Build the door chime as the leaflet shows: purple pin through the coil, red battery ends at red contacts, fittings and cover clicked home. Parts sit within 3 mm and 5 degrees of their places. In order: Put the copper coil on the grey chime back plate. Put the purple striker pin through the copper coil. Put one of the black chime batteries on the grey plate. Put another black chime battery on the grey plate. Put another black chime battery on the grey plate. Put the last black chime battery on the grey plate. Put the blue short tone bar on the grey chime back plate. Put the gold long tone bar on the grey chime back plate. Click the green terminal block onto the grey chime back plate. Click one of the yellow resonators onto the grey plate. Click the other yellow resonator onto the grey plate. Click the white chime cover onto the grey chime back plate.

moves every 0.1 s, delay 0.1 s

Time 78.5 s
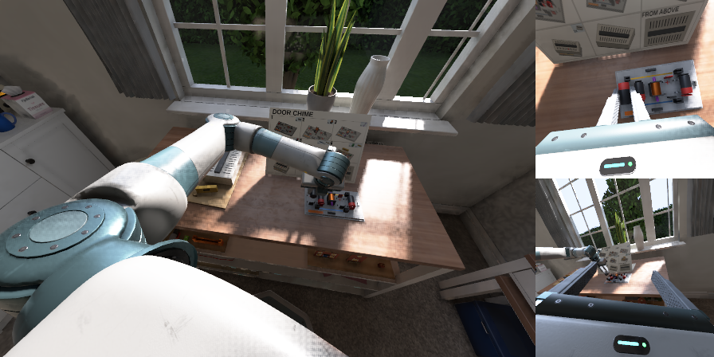C550 R624586227483507598591538513128e573631133 L547648357506592539599500485024e466583366 E530550

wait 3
L497499500
hold
L497499500500499500500
hold
hold
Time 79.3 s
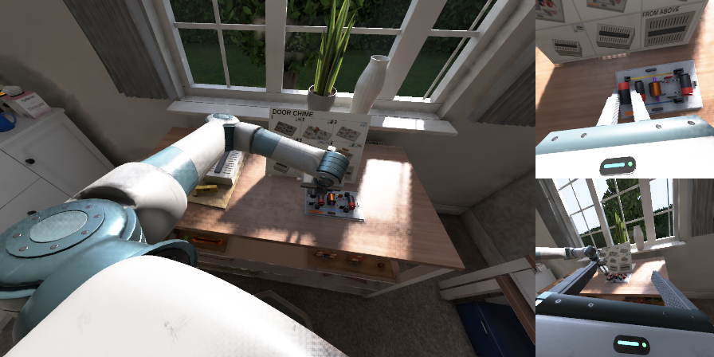C550 R625586227483507598591538513128e573631133 L547648357506592539599500486024e466584366 E530550

hold
L498504500
L499510499
L499517499
L499519500
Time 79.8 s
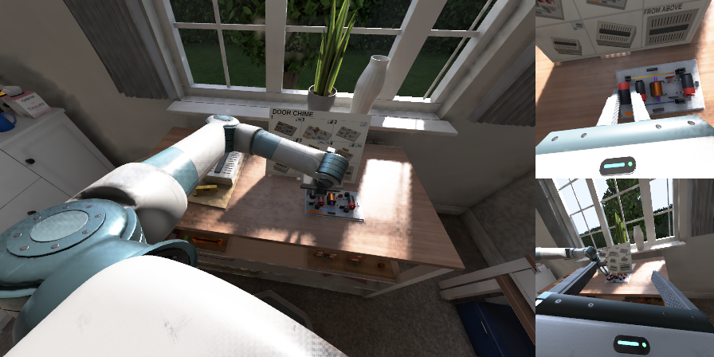C550 R625586227483507598591538513128e573631133 L547652357505592539599500486024e466585365 E530550

L499518500
L499516500
L499514499
L499512499
L499508499
